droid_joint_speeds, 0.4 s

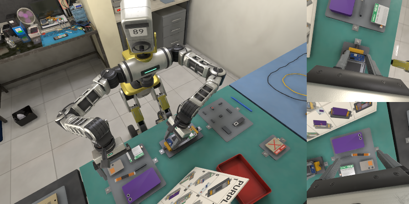R joints 84 60 -56 95 -101 101 27, 507 -348 134, 35 2 -94, 4 -100 0, 110. L joints 90 11 -83 80 -82 71 -18, 474 -95 50, 3 -46 -89, -100 -7 1, 49. Torso joints 242. Base. Camera 766 -285 763, -59 25 -76, 47 88 -7

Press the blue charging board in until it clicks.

[0.00, 0.00, 0.00, 0.00, 0.00, 0.00, 0.00, 0.00, 0.02, 0.00, 0.02, -0.01, 0.02, 0.02, 0.00, 0.56, 0.000, 0.000, 0.000, 0.000]
